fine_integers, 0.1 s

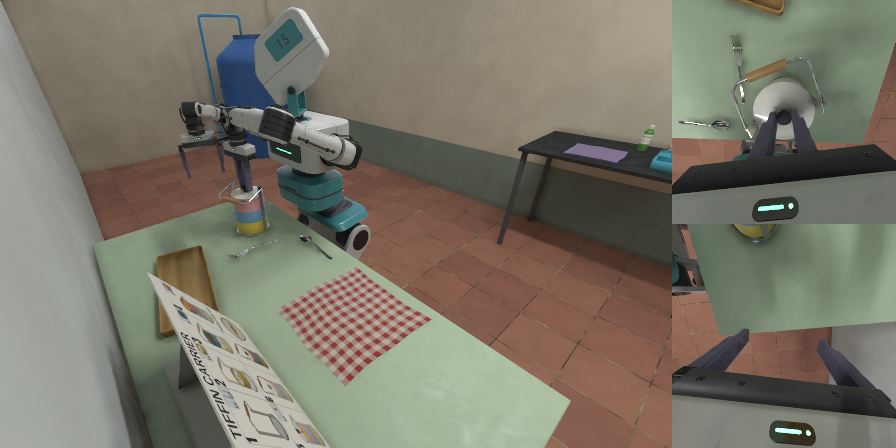R 339 -330 179, 0 0 -100, 96 -28 0, 128. L 302 -46 186, 0 0 -100, 14 -99 0, 26. Base. Camera 791 1009 666, -57 -64 -51, -74 67 -2
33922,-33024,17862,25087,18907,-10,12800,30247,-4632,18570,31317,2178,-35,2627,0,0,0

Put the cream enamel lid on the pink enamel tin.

33924,-33024,17854,25089,18908,-12,12800,30246,-4632,18070,31314,2167,-22,25,-4,6,2
